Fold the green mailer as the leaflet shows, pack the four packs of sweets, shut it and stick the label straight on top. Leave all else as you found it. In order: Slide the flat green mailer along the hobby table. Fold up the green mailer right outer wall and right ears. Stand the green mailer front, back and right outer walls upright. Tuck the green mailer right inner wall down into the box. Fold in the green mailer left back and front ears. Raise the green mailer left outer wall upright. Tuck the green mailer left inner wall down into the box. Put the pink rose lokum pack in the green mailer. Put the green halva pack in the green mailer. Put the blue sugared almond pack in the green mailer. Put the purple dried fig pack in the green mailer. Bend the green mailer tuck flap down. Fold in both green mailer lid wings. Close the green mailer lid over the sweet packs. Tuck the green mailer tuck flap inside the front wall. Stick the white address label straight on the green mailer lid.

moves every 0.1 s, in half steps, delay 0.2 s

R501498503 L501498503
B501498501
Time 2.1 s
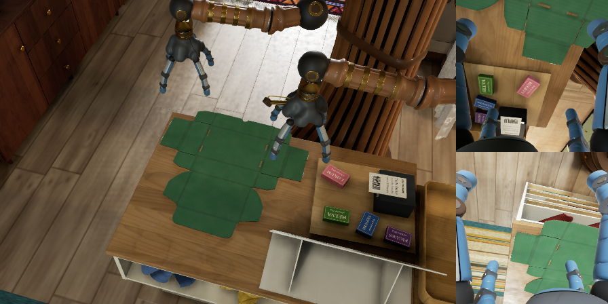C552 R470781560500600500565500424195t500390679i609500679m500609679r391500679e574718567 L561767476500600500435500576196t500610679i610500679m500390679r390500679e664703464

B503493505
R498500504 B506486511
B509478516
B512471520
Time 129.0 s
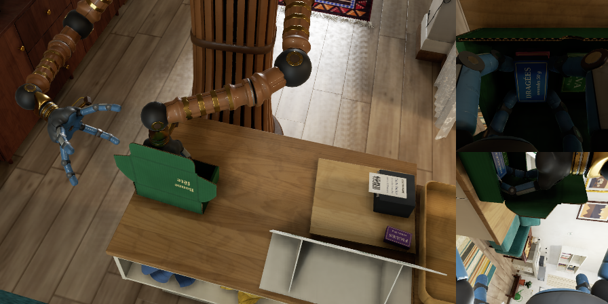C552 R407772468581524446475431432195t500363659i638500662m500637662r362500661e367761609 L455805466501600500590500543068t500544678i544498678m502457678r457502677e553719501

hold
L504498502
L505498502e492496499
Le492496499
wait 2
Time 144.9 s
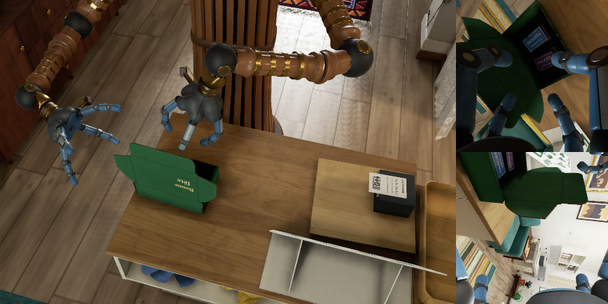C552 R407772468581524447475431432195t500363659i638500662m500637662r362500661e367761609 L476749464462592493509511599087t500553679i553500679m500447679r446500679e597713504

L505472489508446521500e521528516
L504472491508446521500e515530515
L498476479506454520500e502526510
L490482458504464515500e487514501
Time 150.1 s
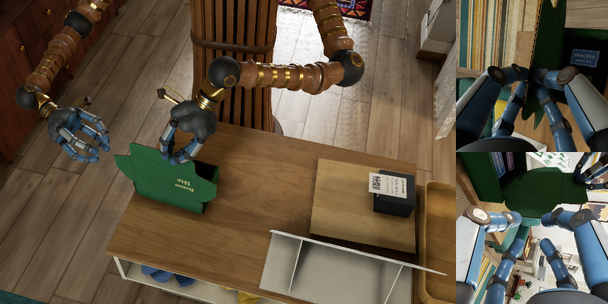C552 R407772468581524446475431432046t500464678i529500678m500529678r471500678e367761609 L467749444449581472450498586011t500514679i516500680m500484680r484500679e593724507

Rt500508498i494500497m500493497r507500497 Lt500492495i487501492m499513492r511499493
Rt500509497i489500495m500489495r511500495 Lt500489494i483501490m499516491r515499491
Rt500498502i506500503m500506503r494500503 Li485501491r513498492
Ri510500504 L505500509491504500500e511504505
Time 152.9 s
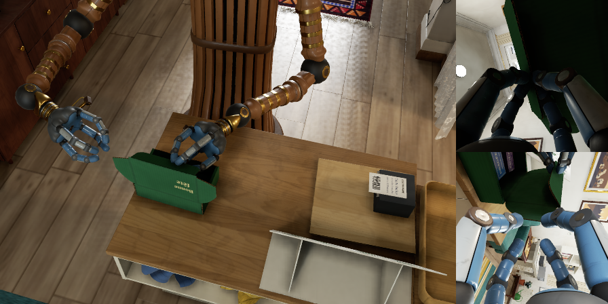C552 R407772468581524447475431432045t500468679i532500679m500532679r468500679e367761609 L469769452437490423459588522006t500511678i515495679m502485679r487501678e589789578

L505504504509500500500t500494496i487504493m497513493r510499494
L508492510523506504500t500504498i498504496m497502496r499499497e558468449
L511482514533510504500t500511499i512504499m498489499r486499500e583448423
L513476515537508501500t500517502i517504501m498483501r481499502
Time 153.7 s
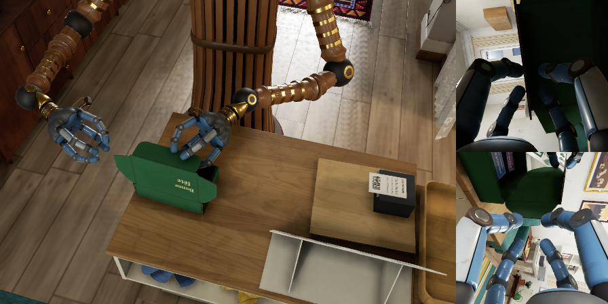C552 R407772468581524447475431432045t500468679i532500679m500532679r468500679e367761609 L473763456432513428458574553044t500531678i532499679m500468678r468500679e609774559

L536452527537502495500i499500500
L545446527540504485500i497499500m500501500e543416429
L550454520536510472500e534412430
L553478508526520461500i498500500e535406432
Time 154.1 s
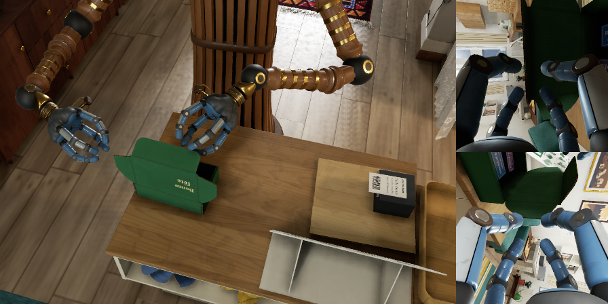C552 R407772468581524446475431432045t500468679i532500679m500532679r468500679e367761609 L480754462432536436462557572046t500533678i535500679m500467679r468500679e620758546

L557498495519530458500e532410444
L559508485516534459500e524420452
L558514473511538466500e524420460
L554524458505544478500
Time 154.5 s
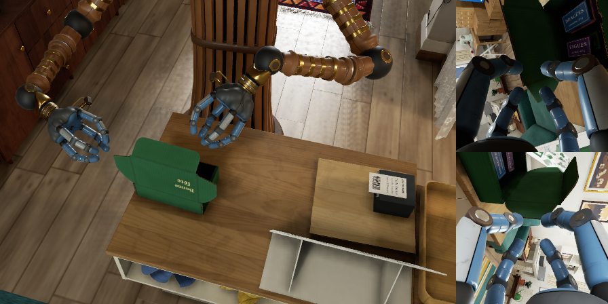C552 R407772468581524446475431432045t500468679i532500679m500532679r468500679e367761609 L492753463437564456493551586045t500532678i533500679m500468679r468500679e627740534

R504498500 L551530446501546492500
R518504495 L542532440500544504500
R529506489500502500500 L536530439498542510500
R534508487 L531534440498540514500
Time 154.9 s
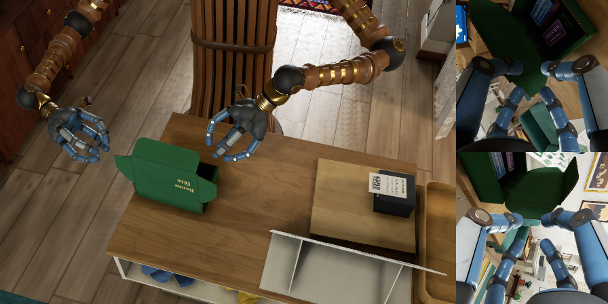C552 R409772467581524446475431432045t500468679i532500679m500532679r468500679e368761608 L502760454432570480526549583045t500532678i533500679m500468679r468500679e631731531

R534508487500502500500 L529536441497540516500
R530508487 L524538443496538523500
R518504495500502500500 L508538449497528536500
R504500500 L490538458499516546500
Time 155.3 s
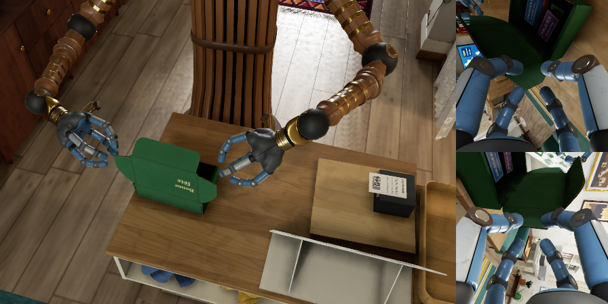C552 R416774464580524446475432432045t500468679i532500679m500532679r468500679e371763606 L508767441420560502543555571045t500532678i533500679m500468679r468500679e621736527

L479536469501506551500e422562498
L479532478503498547500e432552500
L488518488501496527500e457532503
Le482510501
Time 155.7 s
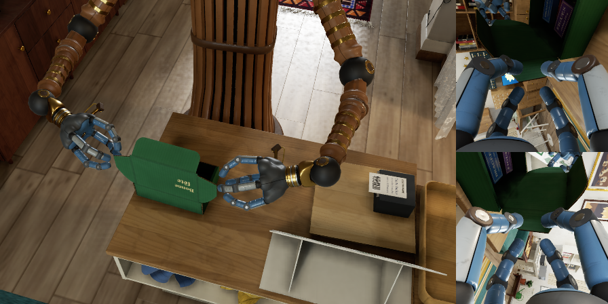C552 R416775464580525445474432432045t500468679i532500679m500532679r468500679e371764607 L504774433404528509526567569045t500532678i533500679m500468679r468500679e606748526

hold
hold
R514502493e498494484 L486504507
R527506484497498501500e503496475 L470508508497498501500
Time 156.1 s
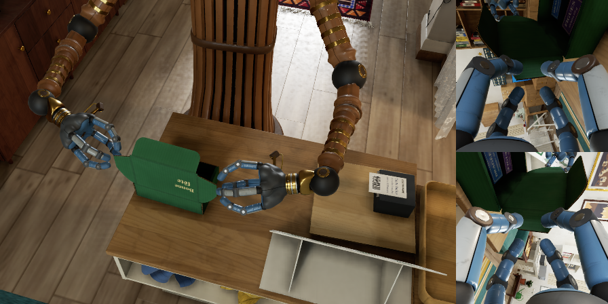C552 R416775464580524445474432432045t500468679i532500679m500532679r468500679e371764607 L503774433403525508523568569045t500532678i533500679m500468679r468500679e604750527

R532508482e508500473 L465508509
R530508483e511502476 L469506506
R526506485e510500478 L471504507
R525504487e509500480 L475504506
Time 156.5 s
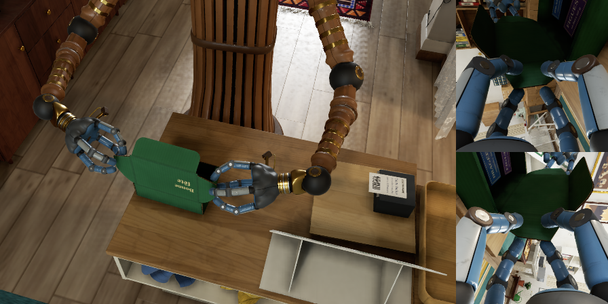C552 R422777459580524445475431432045t500468679i532500679m500532679r468500679e372764603 L496776434403525507522569569045t500532678i533500679m500468679r468500679e602752527

Re504498486 L485502504
R504498500
hold
hold
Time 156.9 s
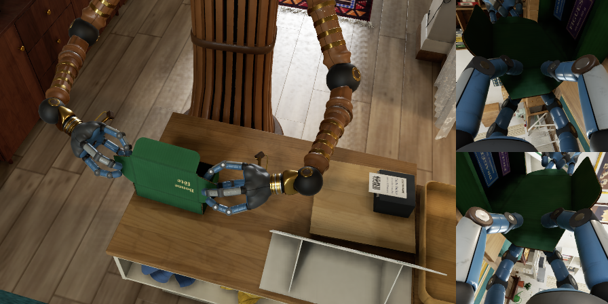C552 R425777458580524445475431432045t500468679i532500679m500532679r468500679e373764601 L493777434403524507522569569045t500532678i533500679m500468679r468500679e600753527

Rt500505500i496500500m500495500r505500500 Lt500496501i494500500m500505500r506500500
hold
Rt500505500i496500500m500495500r505500500 Lt500495500i494500499m500506499r506500499
Rt500505500i495500500m500495500r505500500 Lt500494500i493500500m500506500r506500500
Rt500505500m500495500r505500500 Lt500494500i494500500m500505500r505500500
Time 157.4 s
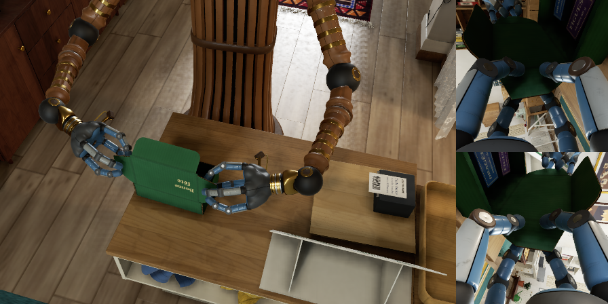C552 R425777458580524445475431432036t500473679i528500679m500528679r473500679e373764601 L493777434403524507522569569037t500528679i527500679m500472679r473500679e600753527

Rt500505500i495500500m500495500r505500500 Lt500495500i494500500m500505500r505500500
Rt500505500i495500500m500494500r506500500 Lt500494500i493500500m500506500r506500500
Rt500505500i495500500m500494500r506500500 Lt500494500i494500500m500505500r506500500
Rt500505500i495500500m500494500r506500500 Lt500494500i494500500m500506500r506500500
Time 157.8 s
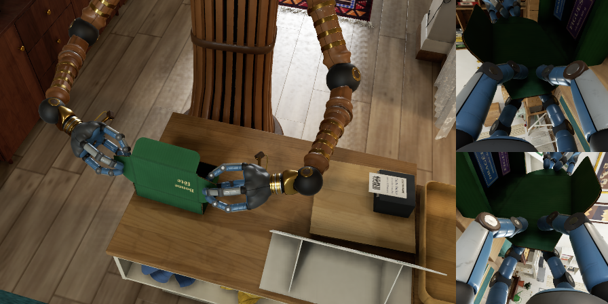C552 R425777458580524445475431432024t500479679i523500679m500522679r478500679e373764601 L493777434403525507522569569023t500521679i520500680m500478679r479500679e600753527

Rt500505500i495500500m500494499r506500499 Lt500494499i493500499m500506499r506500499
Rt500505500i495500500m500494499r501500499 Lt500494499i493500499m500506499r507500499
Rt500505500i495500500m500494500 Lt500495500i498499499m500506500r501500499
Rt500505500i494500500m500495500 Lt500501500
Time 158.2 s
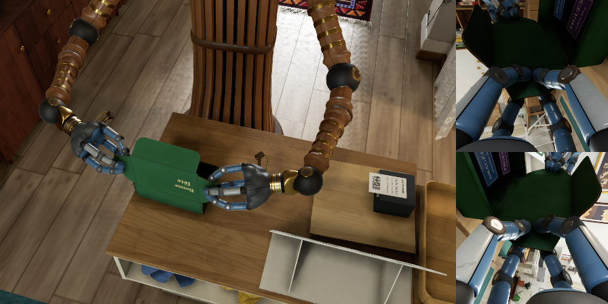C552 R425777457580524445475431432010t500485679i517500679m500515679r483500679e373764601 L493777434403525507522569569009t500514679i514501680m500485679r484500680e600753527

Rt500500499i494500500m500500499 Lt500498498i493499496m501504497r507501496
Rt500503498i496500497m500494496r505500498 Lt500494496i487500494m501509494r513501494
Rt500507496i491500494m501488493r511500495 Lt500490494i482499490m501513491r518501491
Rt500510495i486500491m501483491r515500492
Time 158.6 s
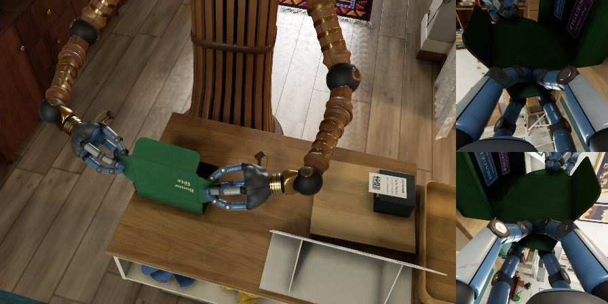C552 R425777458580524445475431432007t500487679i514500680m499514679r482500679e373764601 L493777434403525507522569569006t500513678i513501679m499487679r486499679e600753527

Rt500509495i486500491m501484491r513499493 Lt500491495i484499491m501513492r515501492
R502498505501504503500 L504498506501496498500r514502492
R505498513504512506500r511498494 L505498513501488494500
R510498517506518507500i488501493 L504496520500482491500
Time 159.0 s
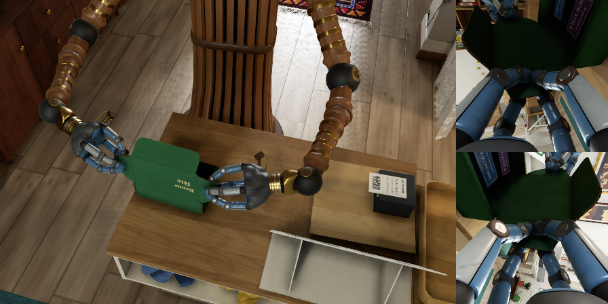C552 R426777458579525445475431432004t500489678i512500678m499512679r486501677e373764601 L493777434403525506522569569004t500512678i512501679m499488678r487499679e600753527

R512496518507520508500 L504496521500480489500
R514498517507522508500 L502498521500478489500
R515498515507526508500 L497498521500474489500e539510535
R518498514507528508500 L495498522502472490500e540506533
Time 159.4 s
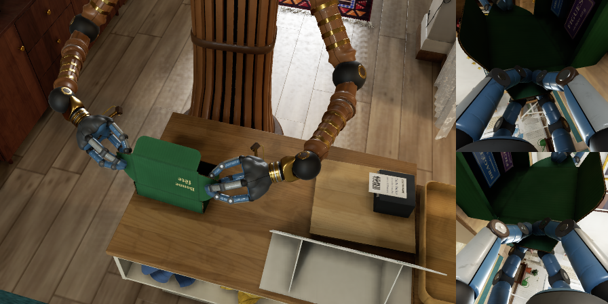C552 R427777461569532435468433433003t500489678i512500678m499512678r486501678e371765610 L493777437406532491517567572004t500512678i512501679m499488678r487499679e609757536

R520498513507530508500 L492498523502470490500r515503491
R524498511506532505500t500509495i490501494m503486492r512497493 L490498522502468490500
R525498509507532503500 L488498523503468493500
R525498507509532504500 L486498522503468493500i486498492m502512493
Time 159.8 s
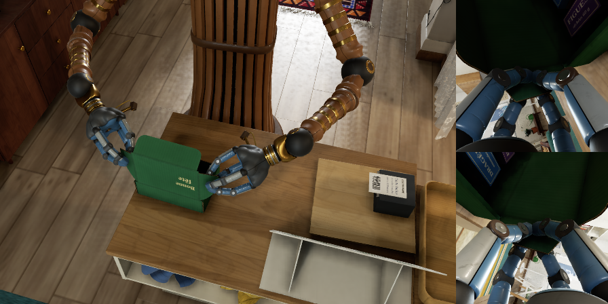C552 R429777463551539423457434439002t500490678i511500677m498512678r486501678e373768618 L493777440413540471504566575003t500511678i511501679m499488677r487499679e618759544

R526498505509532504500 L482498520503468493500m503512493
R527498503509534504500i488500493m505486492 L480498520506468492500
R526498501509534504500e590550479 L478500519506468492500
R527498499510536502500e587542471 L477500516506464492500i485499491m504511493
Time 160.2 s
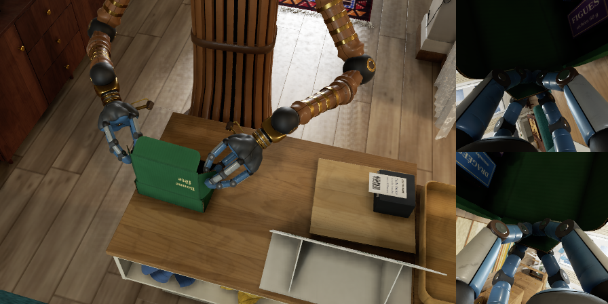C552 R432777464529545416444436447002t500489678i511500677m497511678r486500678e389780619 L491777443425545452489563577004t500512678i511501678m498489677r487500679e617764550

R527500499511538500500e586534464 L477500516508464493500
R528500497511536500500m507486492 L476500515508464493500
R528502497508534501500 L475502513505466494500t500491494m506512493
R528504497504532502500 L475502513503468497500
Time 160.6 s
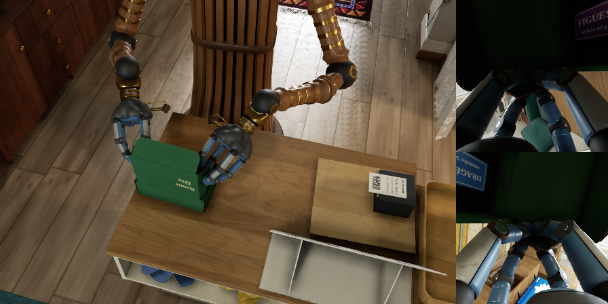C552 R435776463506551414432439459003t500489678i511500677m496511678r486500678e406787613 L488776445442551436472561574004t500512678i510500678m497488677r487500679e602775555

R525504498502524501500t500510494m509486492r511499494 L477502512501476498500
L483504510501488498500m508512494r515502492
R513504499
L490504507
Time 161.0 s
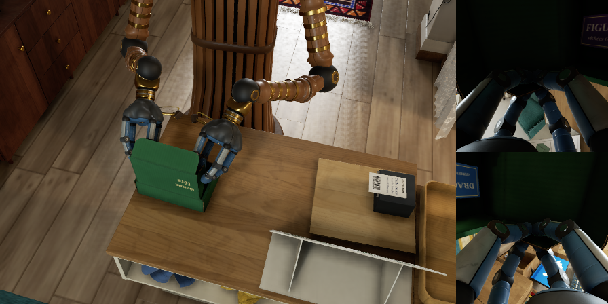C552 R437776462490552415426439472003t500489678i511500677m496512678r486500678e415789609 L486776445456552427459561568005t500512678i510500678m496488677r487500679e591780558

Rm511486492r510499495 Lt499490494m510512493r515501491
Rt500506497i494500497m504492496r505500497 Lt500494497i492500496m504507497r509501496
Rt500501500i499500500m501499500r501500500 Lt500499500i499500500m500501500r501500500
Rt500499500i501500500m500501500r499500500 Lt500501500i501500500m500499500r499500500
Rt500498500i501500500m501501500r499499500 Lt500502499i501500499m501498499r499500499
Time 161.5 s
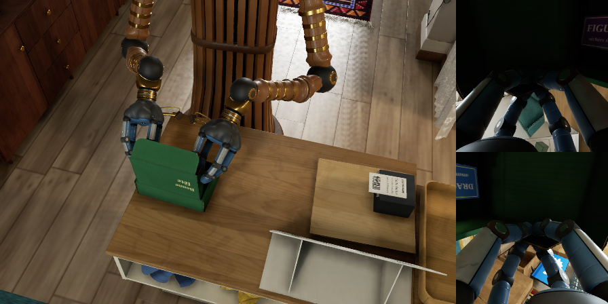C552 R438776462490552415426439472004t500489679i512501678m495513679r485500678e415789608 L486776446456552427459561568006t500512678i511500679m495487678r486500680e591781558

Rt500497499i502500499m501501499r499499499 Lt500502499i502500499m501498499r499501499
Rt500497500i502500499m501502499r498499499 Lt500503500i502500499m501498500r498501499
Rt500490500i508500500m503508499r492499499 Lt500508501i510500500m503492501r492502499
Rt500486500i515499501m505515499r484499500 Lt500513501i515500501m505484501r485502499
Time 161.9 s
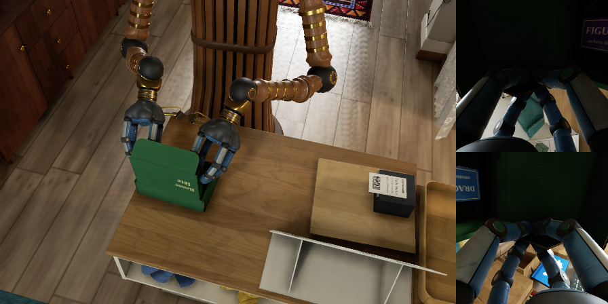C552 R438777462490552415426439471010t500486678i514501677m494516678r482501678e415789608 L485776446455552427459560568012t500515678i513500678m494484677r483499679e591780558

Rt500483500i519499501m506522499r476499500 Lt500517501i519500501m506476501r479502499
R503498503500500500500t500482500i520499501m507526499r475499500 Lt500518500i519500501m507471499r475501498
Rm507522499r487500501 Lt500512500i514500500m506476499r479501498
R501500503i508500501m504512500 Lm502492500r486501499
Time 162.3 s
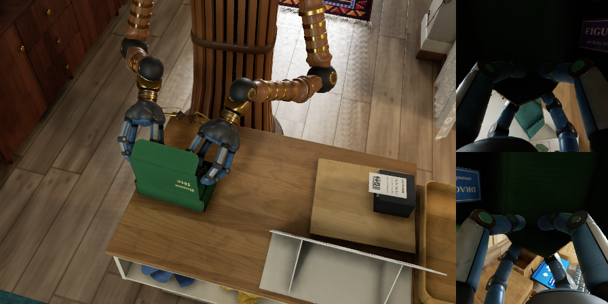C552 R439777462491552415426439471051t500467678i532500678m499537677r460500678e415789608 L485777446455553428460560569053t500534679i532500679m500461678r462500678e591780558

Rm499498502 Lm499505501
Rm498492503r501499501 Lm498510501r499501500
Rm498492502r502499501 Lm498508501r503501501
Lr505501501
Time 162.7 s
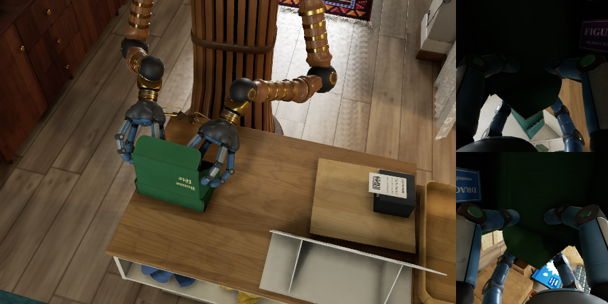C552 R439777462491552415426439471065t500460678i540500679m501545679r455501679e415789608 L485777446455553428460560569064t500539679i540500679m501456678r449500677e591780558

Rr503499500 Lr507501502
Lr508501501
Lr508501501
Rr503499499 Lr508501500
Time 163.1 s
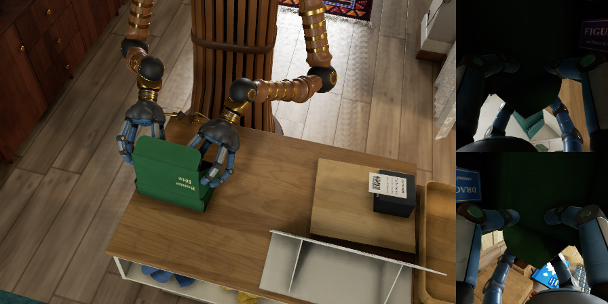C552 R439777462491552415426439471061t500460678i540500679m500540679r456500680e415789608 L485777446455553428460560569060t500539679i540500679m500460679r454500679e591780558

R498498504 L503498503500502500500r507500500e509494495
R493498510500496500500 L510498502500504500500r506500499e517494497
R487498514500492500500r502499499 L518498504499506502500r505500499e523494502
R483498519498490499500 L523498504499510502500r504500499e529494504
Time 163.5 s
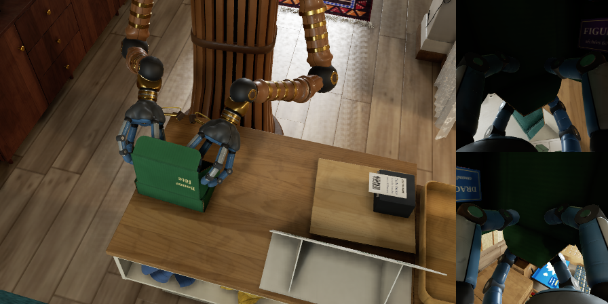C552 R438777463492552415427439470060t500460678i540500679m500540679r457500679e415789609 L486777446454553428461560570060t500539679i540500679m500460679r460500680e593780558

R479500521498486499500 L529498504497514501500e537490506
R478502525498480499500r500499500e523512541 L532498506497520501500r501500499e551484508
R476502529496478500500r499500500e548516544 L536500507497524503500r498500500e563476506
R476500529494476499500r500501500e552516536 L537500506496526505500r497500500e572468501
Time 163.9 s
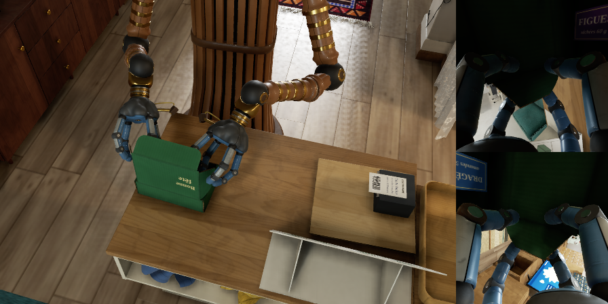C552 R434777467501551414430439463060t500460678i540500679m500540679r458499678e418792617 L491777447447551433468561572060t500539679i540500679m500460679r464500679e601778560

R475500526494472499500r501501500e527508527 L535500505497528507500e577460495
R478500525492472499500r502500500e481498527 L532502506497530507500r498500500e578450487
R477502527493470497500e438488531 L532500506495532506500e581440481
R473504527493468497500e412480531 L533500504495532506500e573438480
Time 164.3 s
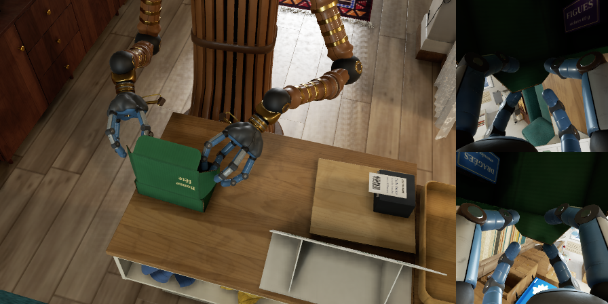C552 R430777472518546413438437453060t500460678i540500679m500540679r459500678e424794625 L498777448432546443480563575060t500539679i540500679m500460679r461500679e616771561

R473504525493466497500e416478526 L533500504497534507500e549454484
R472504518493466497500e433480507 L530500496497536507500e514480484
R472502505492464494500e441480485 L523500482496536509500e483498475
R470502493490460493500e429472468 L517500472497538512500e469496457
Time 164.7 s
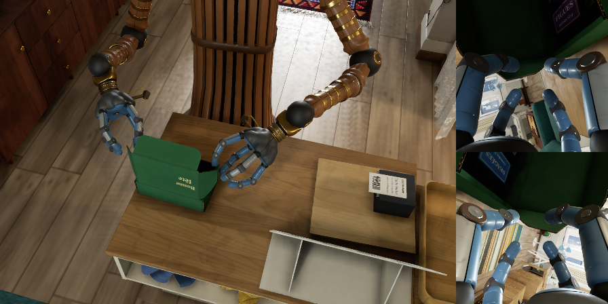C552 R425777477540540418449435444060t500460678i540500679m500540679r460500678e409790630 L505777449418541460495565576060t500539679i540500679m500460679r460500679e627762559

R465504484491458491500e404456459 L514502469499542513500
R462502481491456491500 L513500466499544513500
R465498480491458491500 L509498465497544512500
R470498480491460491500 L507498466497540512500
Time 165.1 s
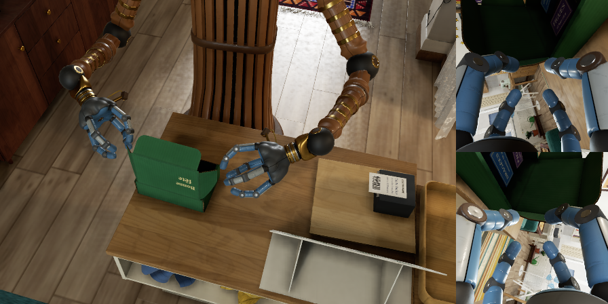C552 R419778474566533432465433434060t500460678i540500679m500540679r460500678e390781622 L508778443406533487513566574060t500539679i540500679m500460679r460500679e619760547

R481498474491466491500 L494498469499534513500
R493498466493470492500 L483498470500530511500
R500498465494474493500 L477498472499526506500
R501498472496482494500 L480498480500518504500
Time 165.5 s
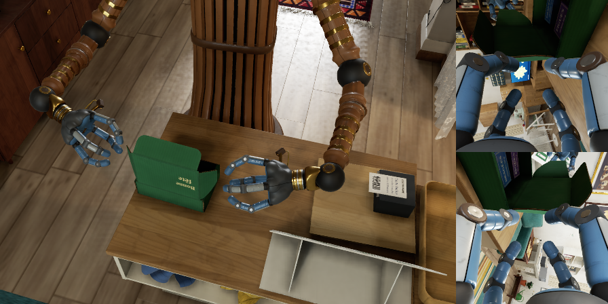C552 R415778468584524451479431431060t500460678i540500679m500540679r460500678e378770605 L508778436404523513526569568060t500539679i540500679m500460679r460500679e605750527

R504498482497488497500 L485498489501512503500
R503498488498492499500 L490498493501510503500
R503496488499492497500 L491498491499508502500
R504498486499490497500 L489502491499508502500
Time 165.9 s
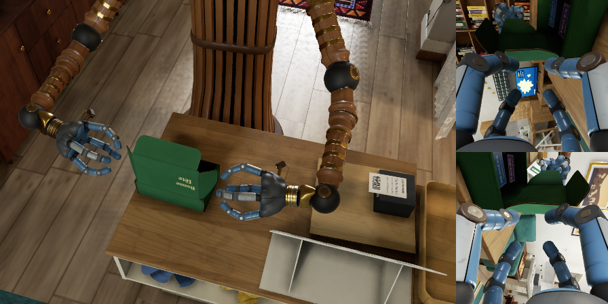C552 R416777463589520460485430430060t500460678i540500679m500540679r460500678e376764594 L504777433405520525531570565060t500539679i540500679m500460679r460500679e593742516

R503500484499490497500 L490502489502510501500
R502500486499492497500 L488498492502510501500
R501498492 L490492498499506502500
R501496498500498500500
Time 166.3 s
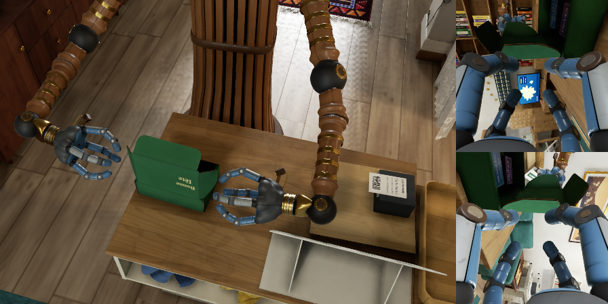C552 R416778460593517467488430430060t500460678i540500679m500540679r460500678e376759585 L502778430407518531534570563060t500539679i540500679m500460679r460500679e578733507

R503496503
L502496510
hold
hold
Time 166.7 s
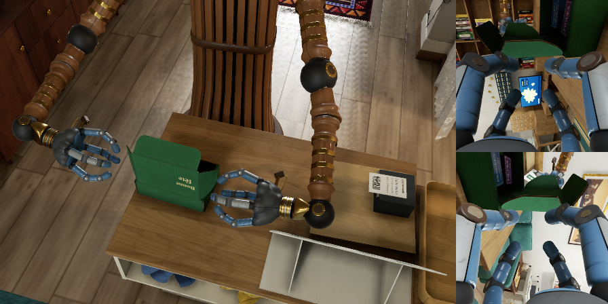C552 R416777460593517468489430430060t500460678i540500679m500540679r460500678e376759584 L501778429407518532535570562060t500539679i540500679m500460679r460500679e574730506

R513498499497500501500e499494493 L491496516497500501500
R529498498495500502500 L479496523495500502500
R536498498495500502500 L477496527495500502500
R535498500495500502500 L479496528
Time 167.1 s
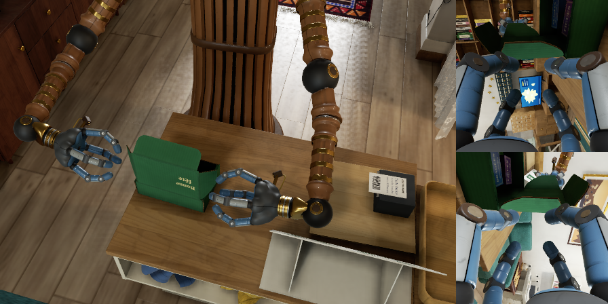C552 R419777459593517467489428431060t500460678i540500679m500540679r460500678e376759584 L498778431407518532535572561060t500539679i540500679m500460679r460500679e578734508

R531498503 L481498527e518516514
R530498507 L482500525
R530498507 L483498523
R531500505 L480498524i500500501
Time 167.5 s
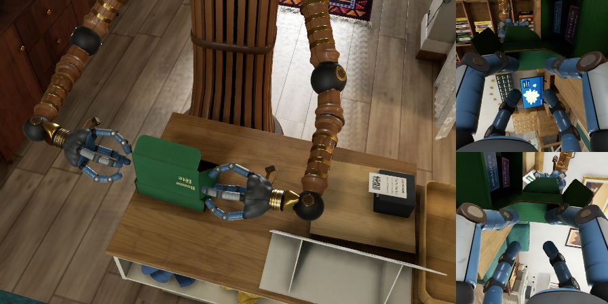C552 R426777459593517467490427433060t500460678i539500678m500540679r460500678e379762586 L494778436407518532534572560060t500539679i539500678m500460679r460500679e585740513

R530500500 L478498521
R532498497i501500501 L475498517
R536498494e506498487 L471498516i502500501
R536500492i503500502 L469500515i503500501
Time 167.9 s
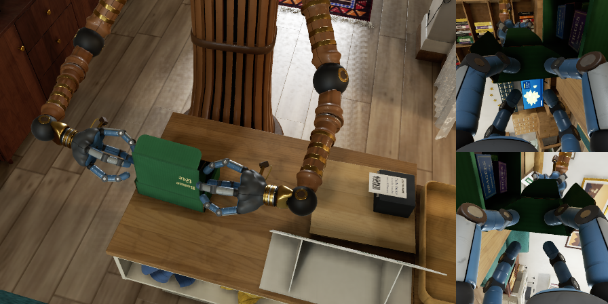C552 R432777459593517467490427433060t500460678i538500678m500540679r460500678e381764586 L489777439407518532534572560060t500539679i537500678m500460679r460500679e586743515

R533498491 L468498517i504500502
R530498492i503500501 L469498515
R521498496 L481498509i503499501
R511498500 L493498506
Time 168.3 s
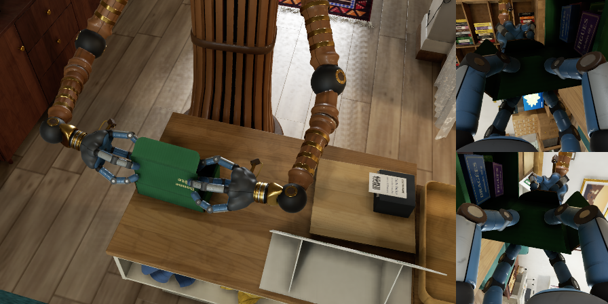C552 R439778457593517467490427433061t500460678i540500679m500540679r460500678e382764585 L482778442407518532534572560060t500539679i540501679m500460679r460500679e585745516

Rm500499499
Ri500501500 Li501498500
Ri498501500 Lt500499500i498499500m500502500r501500500
R503498499t500504501i494501500m501500500r504500501 L497498501t500495500i494499499m500505500r505500500
R504498495r504500500 L496498500
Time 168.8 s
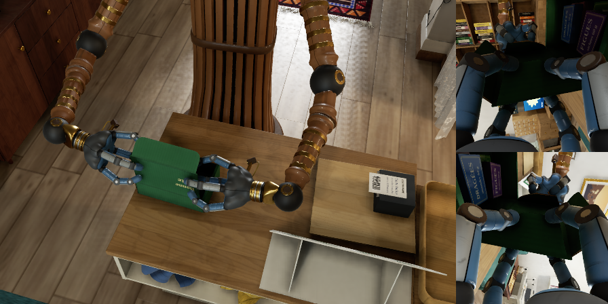C552 R440778457593517467490427433060t500460678i541499679m499540679r460500678e383765585 L481778442407518532534573560060t500539679i542501680m500460679r460500679e584746516

R505498494t500504500i493500499r505500500 L494498499t500495500i493499499m501500500r505500500
R505498494t500506500i493500499r506500500 L492498499t500495500i494499499r505500500
R505498494t500506500i493500499 L490498498t500495500i498500500m501498500r505500500
R505498494t500505500i499500499r505500500 L492496499t500495500m500499500r505500500
